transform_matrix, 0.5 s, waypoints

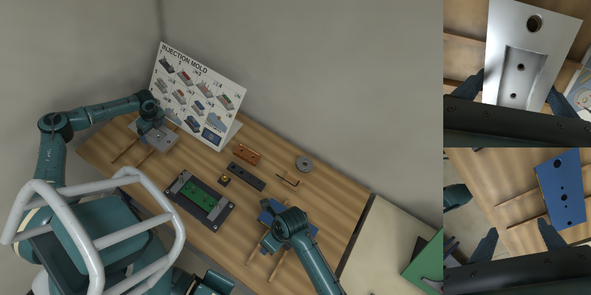R 314 -308 167, 1 0 -100, 94 -33 1, 71. L 542 292 34, 0 0 -100, 99 -16 0, 100. Base. Camera 29 -206 1042, 50 18 -85, 45 -89 7
right matrix: 0.333 0.943 0.007 0.314 0.943 -0.333 -0.003 -0.308 -0.001 0.008 -1.000 0.167; gripper: 0.071
left matrix: 0.161 0.987 -0.002 0.542 0.987 -0.161 -0.004 0.292 -0.004 -0.001 -1.000 0.034; gripper: 0.100
base: 0.000 0.000 0.000

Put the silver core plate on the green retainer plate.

right matrix: 0.333 0.943 0.007 0.314 0.943 -0.333 -0.004 -0.308 -0.001 0.008 -1.000 0.167
left matrix: 0.158 0.988 -0.001 0.473 0.988 -0.158 -0.001 0.158 -0.001 -0.001 -1.000 0.132; gripper: 0.090
